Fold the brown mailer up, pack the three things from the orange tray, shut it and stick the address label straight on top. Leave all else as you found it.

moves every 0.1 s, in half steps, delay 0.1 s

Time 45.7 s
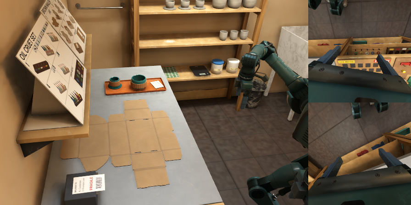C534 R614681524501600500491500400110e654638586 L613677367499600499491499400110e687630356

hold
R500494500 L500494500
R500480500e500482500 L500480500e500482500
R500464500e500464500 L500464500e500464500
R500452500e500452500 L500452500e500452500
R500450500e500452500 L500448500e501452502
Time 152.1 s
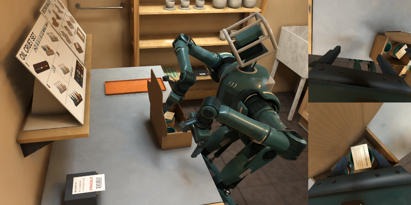C534 R521692524457589513529500596077e543632591 L541682448477595521478474594110e621655419

R524466514500454493500
R529480513500448493500
R529486513499448491500
R523490512500460493500
R510494506500480496500
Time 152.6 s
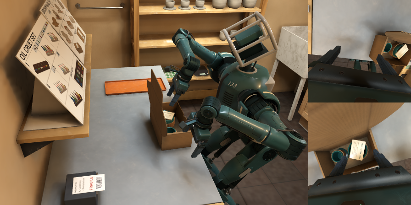C534 R528683527461592495488500599080e543630605 L541682448477595521478474594110e621655419

hold
R500500500
hold
B498502501
B491509503
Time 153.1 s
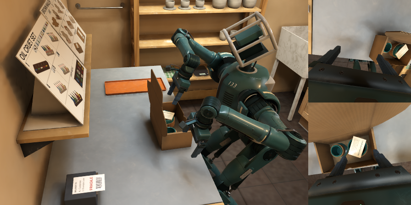C534 R529682528463593492479500598080e542631608 L541682448477595521478474594110e621655419

B482517507
B473525510
B469528512
B470528511
B474524510
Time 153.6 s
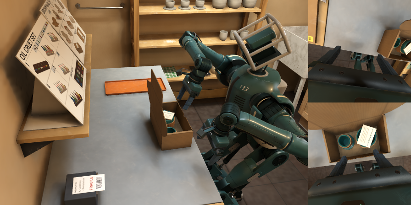C534 R543682517464593491476500597080e552631598 L557682437477595520476474593110e636655411

B482517507
B491508503
hold
hold
hold
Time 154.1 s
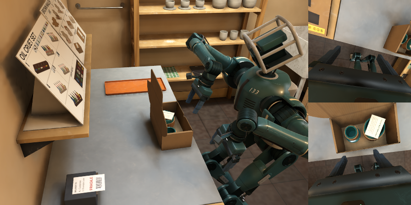C534 R551682511464593490475500597080e561631590 L566682431476595520474474593110e648656405

hold
hold
hold
R478496534497484499460 L482494513499520505460
R456492568496468498500 L467490527499538510460
R445490588494460497500 L457486537498548513460
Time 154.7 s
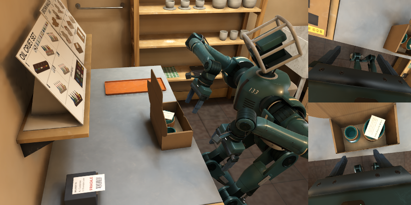C534 R550682512464593488471501596076e560632594 L565682431476595521479474594105e647655406

R449490586495458499500 L458486534499548514460
R449490583495460499500 L458488532499548514460
R448490584496460498500 L458488532499548514462
R449490586496460498500 L458486532499546514500
R450490585496458498500 L458486532499546514500e458480516
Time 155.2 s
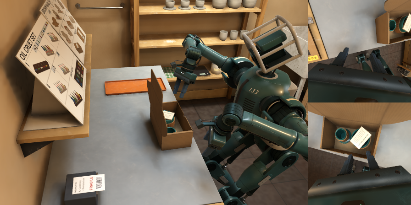C534 R536679535473592472439507579040e560644623 L554678441476592530524476594060e637650408

R449488586494458497500 L457488530499548514500e455480518
R449488586494458497500 L456490528498548515500
R448490584495458499500 L454492525499548514500
R447490580496456500500 L453492523499548514500
R440492568495452503500 L450494518499548514500
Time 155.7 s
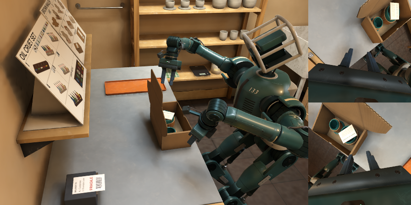C534 R521676559490590458413512547040e566656640 L541675449479590539567484572040e622646414

R434494549494446506500 L448494514499548514500
R431498520494442510500 L444498508502546515500
R431500497494442513500 L439500503502546515500
R430502481493442516500 L437502500500548516500
R436502475495446515500 L442502500499544514500
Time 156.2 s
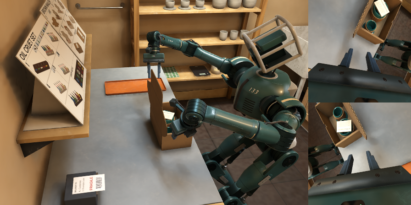C534 R505675567505587452400508504040e560657631 L529674451485587546591493542040e608647421

R459502482497466511500 L464502498501528509500
R485500490
hold
hold
R504500475 L493500523
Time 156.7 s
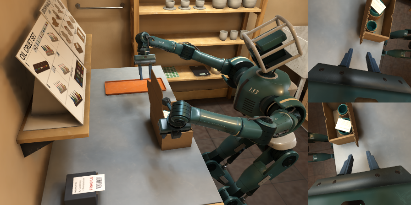C534 R497675564511586451402501479040e554656618 L521674451490587549598499521040e598648429

R511498452501500502497 L488500547499498503497
R514498438 L486500559e495488512
R513498439e498492480 L487498557500496500497
R513498439498502501497 L487498557500496500500
R513498443 L488500554501496502497
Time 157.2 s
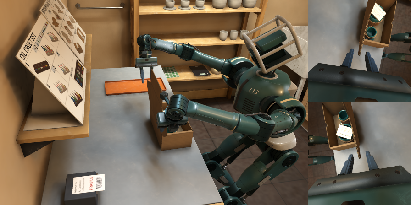C534 R499675553510587452402500479037e553655615 L518674461488587548597500523034e597646431

R507500465500500500497 L494500534
R504500486500500500500 L498500513500498500497
R500500500500500500497 L498500501500500500500
L500500500500500500497
R498500501500500500497 L500500500
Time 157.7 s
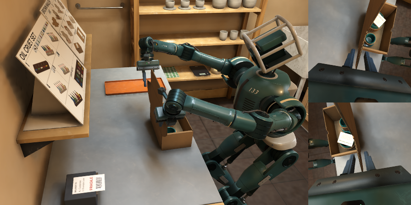C534 R501674545510587451402499479028e553654612 L517674469487587548597501525028e596645433

L500500500500500500497
R500500500500500500497
L500500500500500500497
R500500500500500500497
L500500500500500500497
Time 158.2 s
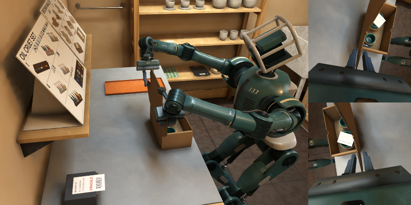C534 R501674545510587451402500479019e553654612 L517674469487587548597501525019e596645433

R500500500500500500497 L500500500
L500500500500500500497
R500500500500500500497
L500500500500500500497
R500500500500500500497
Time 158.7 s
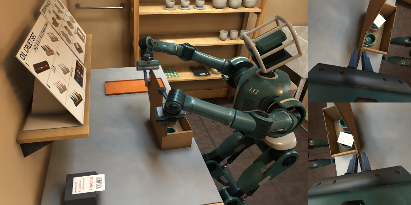C534 R501674545510587451402500479013e553654612 L517674469487587548597501525013e596645433

L500500500500500500497
R500500500500500500497
L500500500500500500497
R500500500500500500497
hold
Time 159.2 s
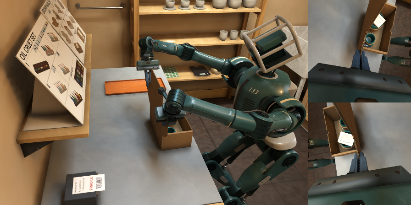C534 R501674545510587451402500479003e552654612 L517674469487587548597501525002e596646433

hold
R499500498498500501508
L500500500500500500508
R500500500499504503500 L500500500500498500500
R503500501499516503500 L503500501500488500500
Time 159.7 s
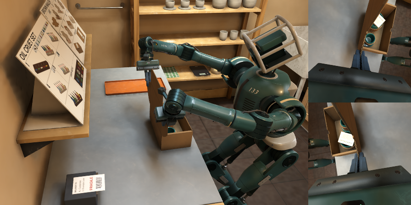C534 R501674545510587451402500479003e552654612 L517674469487587548597501525002e596646433

R510500501498530501500 L508500502500476500500
R516500500498548501500 L515500505500458500500
R521500499498560501500 L518502508500442500500
R521500497498568501500 L521502511500432500500
R522500494498572501500 L520502514501428497500
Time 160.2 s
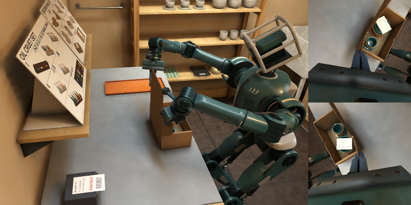C534 R505674545491586451401499517003e556655623 L520674470471586541583502556003e604643426

R522498489500574500500 L516502516501426497500e538456498
R521498488499572498500 L515502517499426498500
R521500485498572501500 L511502519500426500500
R520500483498572504500e507460484 L511504522499426503500
R519500482497570506500e504458472 L511504522501428506500
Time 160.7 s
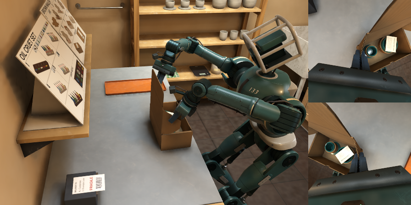C534 R510675542462586466432499574003e560649628 L524674475451586516532501595003e613633426

R518502480495568508500e500462465 L509506523501430509500
R517504481492564510500e496468458 L508506521502434511500
R518504483491558512500 L507508519501440513500
R517508485490548518500 L510510517501450521500e489474544
R520510491488536523500 L514514515499460526500e491486528
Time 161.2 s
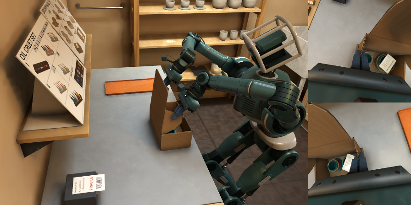C534 R515676538441580490483501599003e560640618 L526675481441580486475499597003e614619439

R523514496488524530500 L518518510498474532500e495492515
R525518499490514534500 L520522507497486534500e494502501
R524524502490506538500 L521526504495492538500e490508499
R523528503492502537500 L523530503492496537500
R519530505492500537500 L521532504492498537500
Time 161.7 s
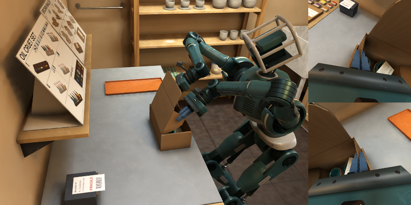C534 R521680537418556493497509600003e560638616 L531680484422557473461491592003e612617442

R516530504493500535500 L518532503493500535500
R513528502492500530500 L515530502494500529500e456526512
R510524501495500524500 L511526503495498524500e454536504
R504516500496500514500 L505516501498498513500e469528499
hold
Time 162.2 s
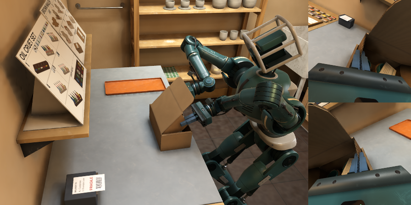C534 R525686538405530490494514599003e557643612 L535686485409530470465486592003e603622445

L500504500
hold
L500504500500500500515
hold
hold
hold
